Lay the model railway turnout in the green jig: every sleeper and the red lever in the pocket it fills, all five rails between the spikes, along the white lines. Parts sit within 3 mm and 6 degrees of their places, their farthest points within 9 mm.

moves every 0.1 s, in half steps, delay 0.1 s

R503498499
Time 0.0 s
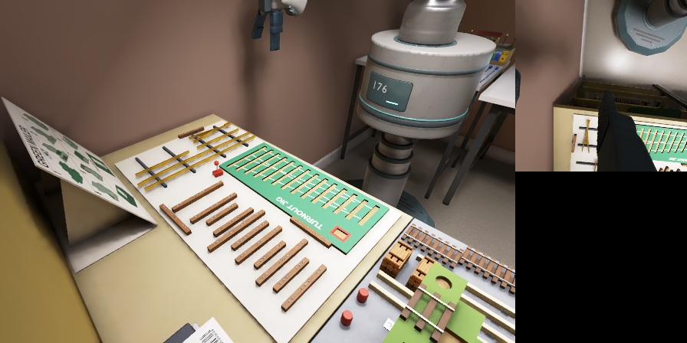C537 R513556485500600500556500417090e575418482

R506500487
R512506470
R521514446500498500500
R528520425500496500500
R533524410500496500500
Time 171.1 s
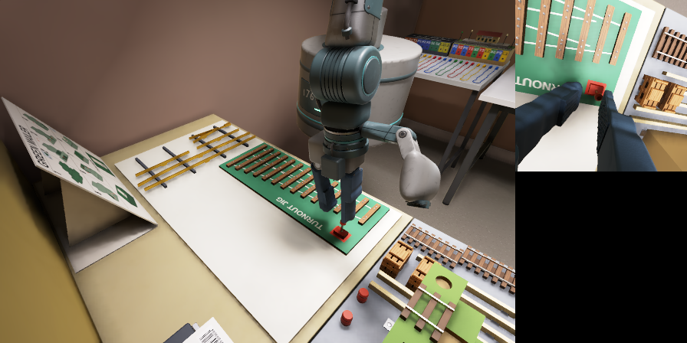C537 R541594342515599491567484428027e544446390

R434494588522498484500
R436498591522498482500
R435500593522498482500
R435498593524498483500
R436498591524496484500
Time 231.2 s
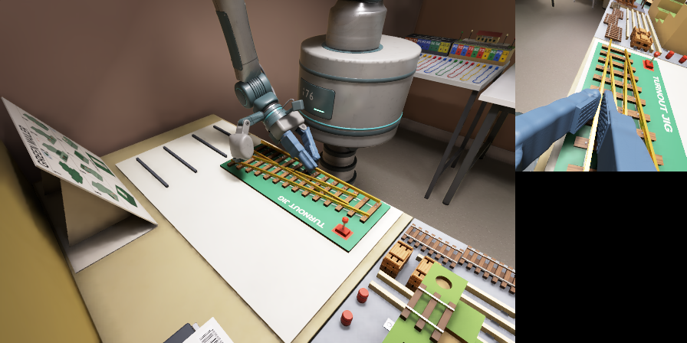C537 R537601388559555441428502430003e486472420

R500502500
hold
R502498501
hold
hold
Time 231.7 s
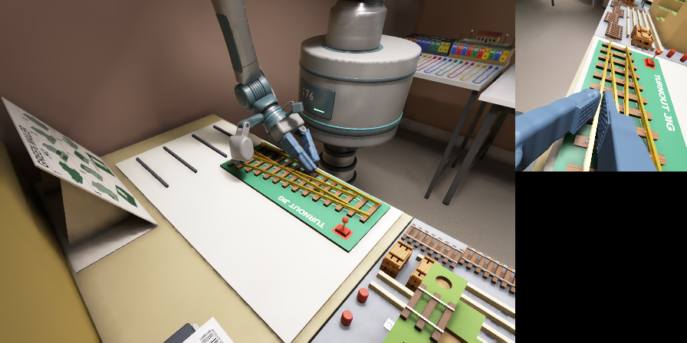C537 R536602388559555441428502430003e486473419

R502500501
hold
R501502503
R501502503
hold
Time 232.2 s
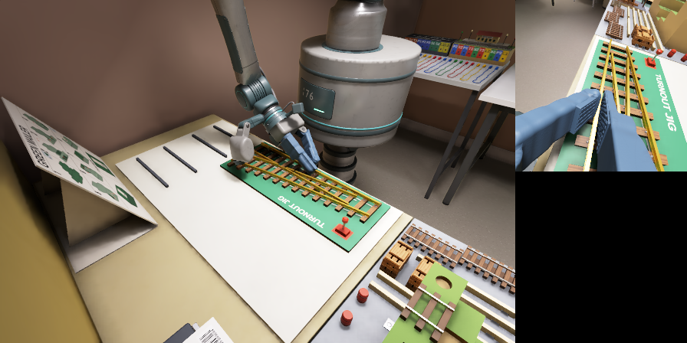C537 R537603388559555441428502430003e486473419

R500498500
hold
hold
R502498501499500502500
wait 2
R500498500500500500510
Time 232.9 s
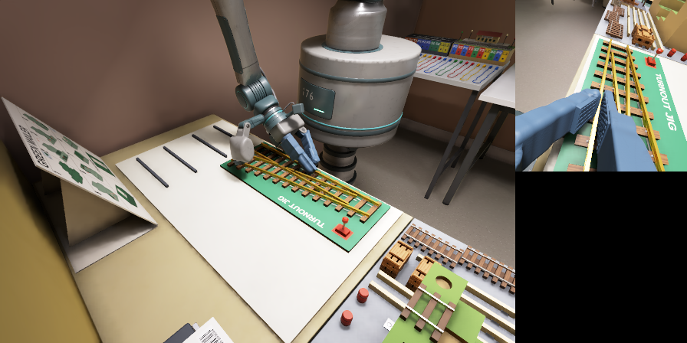C537 R537603388558555440428501430003e486474419

R500498500500500500503
hold
R502498501
hold
hold
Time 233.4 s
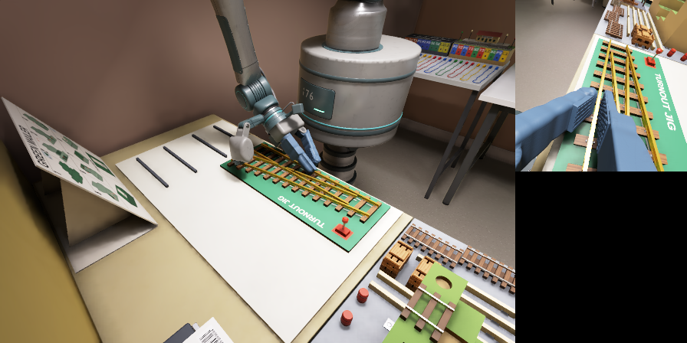C537 R536603388559555440428501430008e486474419

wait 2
R502496501
R500494500500498500500
R500488500
R500484500
R500478500
R500470500500500500540
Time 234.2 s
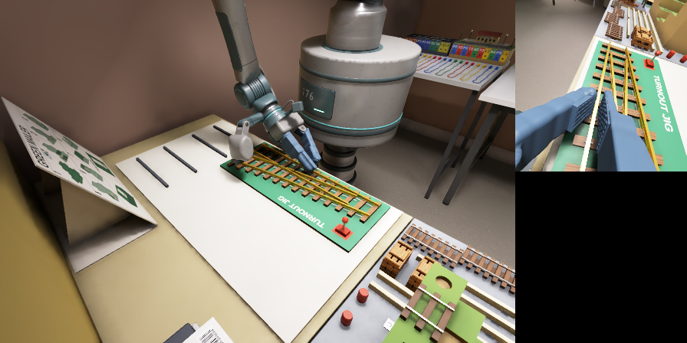C537 R536601388559555441429501430008e487472420

R500462500500500500540
R499456504498500499540
R493442508498500499540
R485428514500500500540
R472420523500500500540
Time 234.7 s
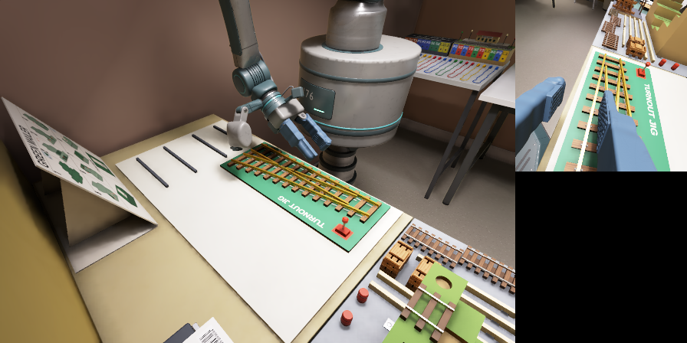C537 R535591388559555441429501430048e490461423

R458426533497500501500
R444446545
R433468552
R431486552498498499500
R439496548497498501500
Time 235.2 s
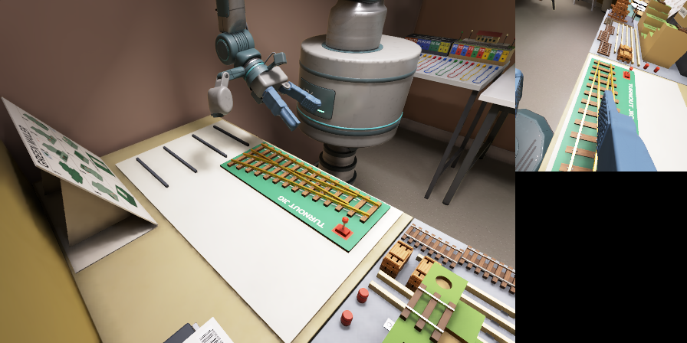C537 R523576397558555440428500430088e492446439

R454498538
R468498528
R483500514
hold
hold
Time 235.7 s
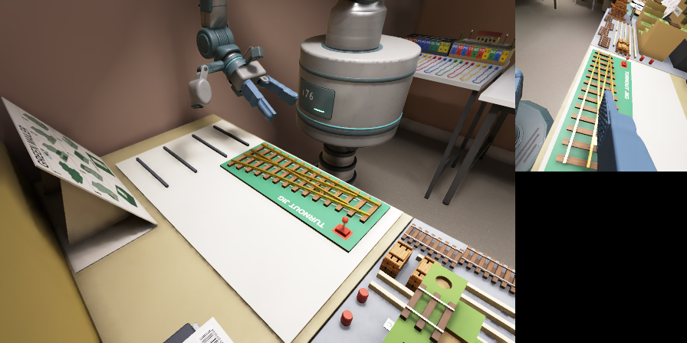C537 R512575406558554440429498430088e489447449

hold
hold
hold
R503498499
hold
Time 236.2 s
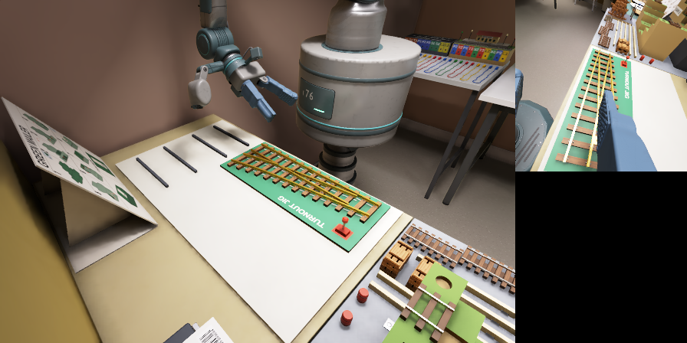C537 R512576406558554440429498430088e488447449

hold
hold
hold
hold
hold
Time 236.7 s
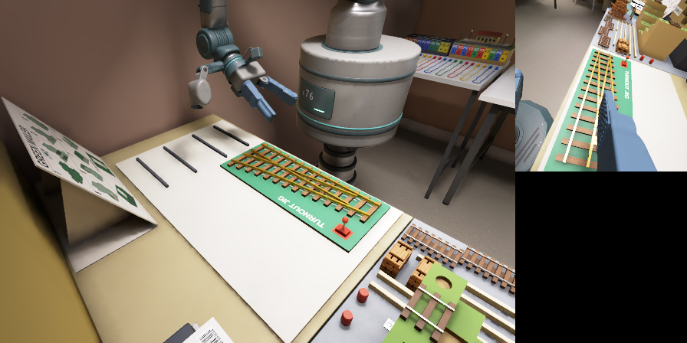C537 R512576406558554440429498430088e488447449

done
